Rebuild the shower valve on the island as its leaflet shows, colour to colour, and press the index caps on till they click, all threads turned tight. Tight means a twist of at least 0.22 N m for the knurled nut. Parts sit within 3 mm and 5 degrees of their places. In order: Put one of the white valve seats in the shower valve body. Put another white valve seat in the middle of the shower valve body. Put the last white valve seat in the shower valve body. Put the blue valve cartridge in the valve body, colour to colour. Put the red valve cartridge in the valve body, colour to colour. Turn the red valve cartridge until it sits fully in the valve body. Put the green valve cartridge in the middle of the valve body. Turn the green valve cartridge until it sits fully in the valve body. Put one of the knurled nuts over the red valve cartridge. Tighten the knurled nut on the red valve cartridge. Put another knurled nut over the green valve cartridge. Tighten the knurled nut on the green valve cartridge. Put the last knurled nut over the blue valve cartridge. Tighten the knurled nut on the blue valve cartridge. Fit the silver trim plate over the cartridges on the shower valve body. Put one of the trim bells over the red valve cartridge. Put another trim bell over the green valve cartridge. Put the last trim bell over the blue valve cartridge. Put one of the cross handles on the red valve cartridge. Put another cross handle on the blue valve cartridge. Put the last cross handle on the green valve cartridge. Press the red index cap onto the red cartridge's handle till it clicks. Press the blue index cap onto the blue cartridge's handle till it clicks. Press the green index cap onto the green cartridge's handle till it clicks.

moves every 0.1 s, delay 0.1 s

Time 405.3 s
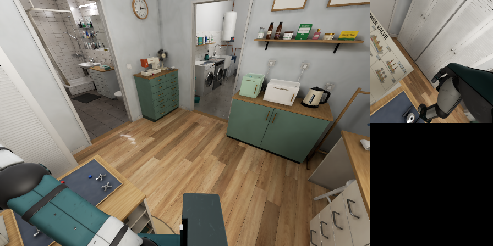C534 R299614337499600500408500539043t515507619i515587621m506544574e403577295 E414534

E598517
E625521
E642524
E650525
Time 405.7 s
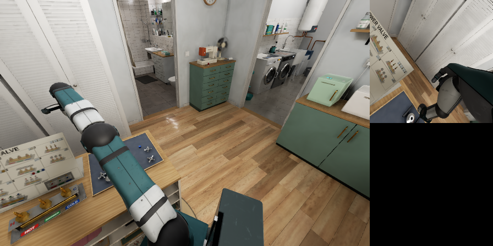C540 R393611429499600500444499583043t515507619i515587621m506544574e458575338 E446540

E646524
E632522
E607518
E575513
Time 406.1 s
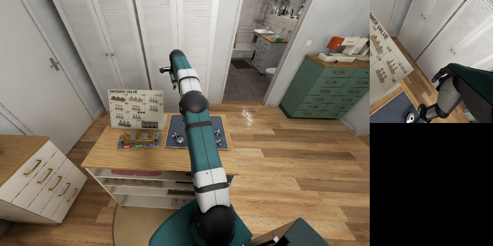C544 R508609457500600500491499600043t515507619i515587621m506544574e520572346 E476544

hold
hold
hold
hold
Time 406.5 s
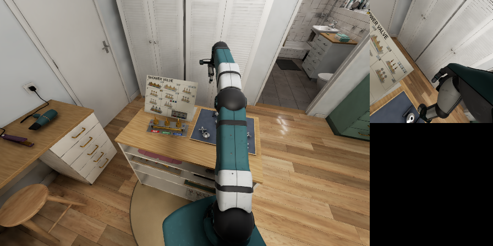C545 R541608454500600501505499600043t515507619i515587621m506544574e537572342 E484546

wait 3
Rt500499500
Rt500496502i502505502m500500508
Rt501490504i504511504m499510530
Rt500485504i506514504m499538547
Rt498486502i506511502m501560540
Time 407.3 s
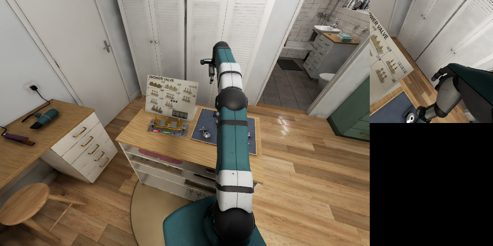C545 R541608454500600501505499600064t516497623i519598625m505553605e537572342 E484546

Rt501492500i505505500m501546521
Rt500496499i503503499m501527503
Rm500511499
hold
